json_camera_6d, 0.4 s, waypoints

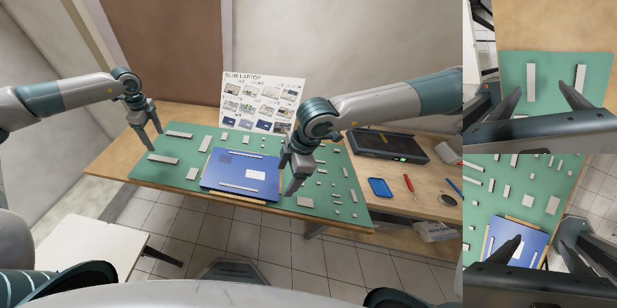R 185 88 538, -1 65 76, -2 76 -65, 100. L -337 -65 690, 0 65 76, 5 -76 65, 100. Base. Camera 601, 0 -65 -76
{"right": {"position": [0.185, 0.088, 0.538], "rotation": [1.000, 0.016, -0.005, -0.016, 0.763, -0.646], "gripper": 0.100}, "left": {"position": [-0.337, -0.065, 0.690], "rotation": [-0.999, -0.038, 0.028, 0.047, -0.757, 0.652], "gripper": 0.100}, "base": [0.000, 0.000, 0.000]}

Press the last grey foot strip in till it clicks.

{"right": {"position": [0.237, 0.084, 0.524], "rotation": [0.999, -0.029, 0.022, 0.037, 0.756, -0.653], "gripper": 0.100}, "left": {"position": [-0.337, -0.065, 0.690], "rotation": [-0.999, -0.039, 0.028, 0.048, -0.756, 0.652], "gripper": 0.100}, "base": [0.000, 0.000, 0.000]}
